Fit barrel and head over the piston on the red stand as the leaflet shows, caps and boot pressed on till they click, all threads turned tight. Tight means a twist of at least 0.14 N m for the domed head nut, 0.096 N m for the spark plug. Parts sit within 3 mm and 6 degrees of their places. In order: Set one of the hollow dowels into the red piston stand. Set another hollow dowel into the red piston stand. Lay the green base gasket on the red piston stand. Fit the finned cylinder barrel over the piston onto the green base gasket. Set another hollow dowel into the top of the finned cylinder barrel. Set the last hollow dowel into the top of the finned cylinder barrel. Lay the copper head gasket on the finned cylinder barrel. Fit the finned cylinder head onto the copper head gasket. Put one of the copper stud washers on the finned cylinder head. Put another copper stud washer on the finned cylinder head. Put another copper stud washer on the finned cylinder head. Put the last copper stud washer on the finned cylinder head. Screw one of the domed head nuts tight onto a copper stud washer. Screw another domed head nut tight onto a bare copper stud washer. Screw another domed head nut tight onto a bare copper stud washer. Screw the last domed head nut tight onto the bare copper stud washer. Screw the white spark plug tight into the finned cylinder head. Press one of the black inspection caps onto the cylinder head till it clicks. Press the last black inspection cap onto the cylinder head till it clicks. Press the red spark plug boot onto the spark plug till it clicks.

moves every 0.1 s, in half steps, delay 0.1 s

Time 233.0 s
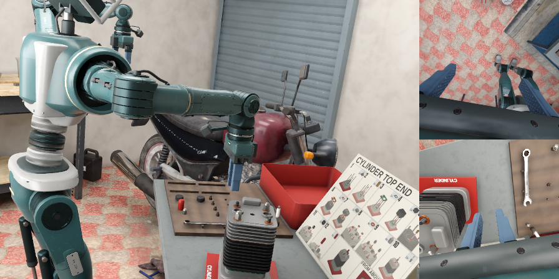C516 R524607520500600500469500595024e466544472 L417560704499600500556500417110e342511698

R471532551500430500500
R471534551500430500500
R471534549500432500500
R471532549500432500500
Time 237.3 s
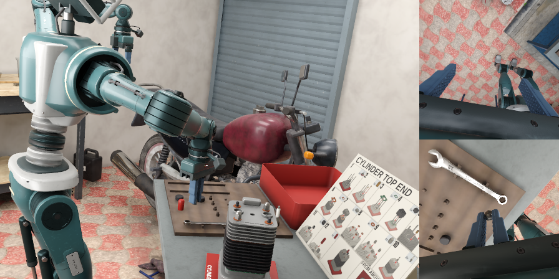C516 R504630548500600500441500419012e481552480 L417560704500600500556500417110e342511698

R542438412
R543438413500496500500e445482473
R543440413498494501500
R542438412498494501500
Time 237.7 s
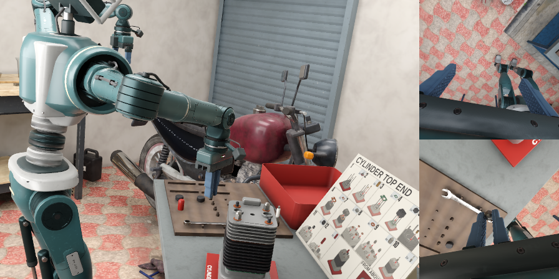C516 R515614527500600501445501417012e464544471 L417560704500600500556500417110e342511698

R542440412500496500500
R545444409499496498500
R547452408499494498500
R549462404500494500500e503506500
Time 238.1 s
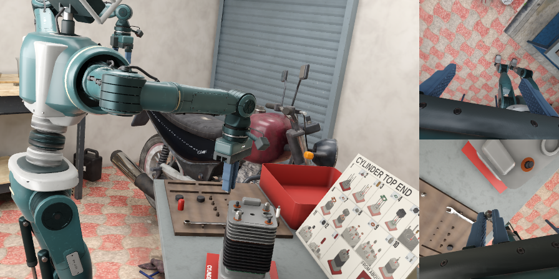C516 R525601507500600501448500415012e459542469 L417560704500600500556500417110e342511698

R549474399500494500500e512510503
R551488398497494500500
R551498400497494500500
R547506408499494498500
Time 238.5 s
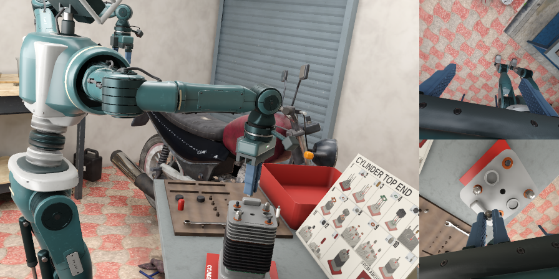C516 R535596487499600501451501413012e462544470 L417560704500600500556500417110e342511698

R536510428499496498500
R523516453
R512514479497498500500
R505508494
